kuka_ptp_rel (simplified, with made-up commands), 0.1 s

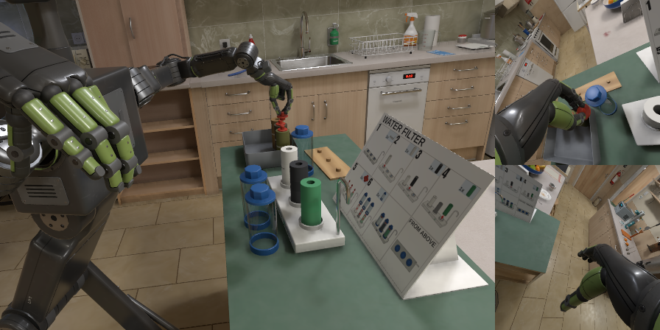R joints 38 111 7 117 112 -87 27, 308 -382 463, 0 0 -100, 100 0 0, 96, tips 15 -12 123, 21 106 124, 4 106 125, -13 107 122, -28 104 102. L joints 119 97 -110 113 61 -75 52, 405 523 239, 2 0 -100, -82 -57 -1, 7, tips 15 -34 124, 24 -56 125, 6 -57 126, -10 -43 56, -22 -42 51. Torso joints 441. Base. Camera 543 -652 595, -21 88 -42, 98 19 -9

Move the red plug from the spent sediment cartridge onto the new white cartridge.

L: PTP_REL {A1 -0.72, A2 -1.30, A3 0.15, A4 2.11, A5 -0.33, A6 -0.22, A7 1.92}
L: GRIP(0.0)
L: SET_thumb({thumb_x 0.8, thumb_y -1.7, thumb_z -0.9})
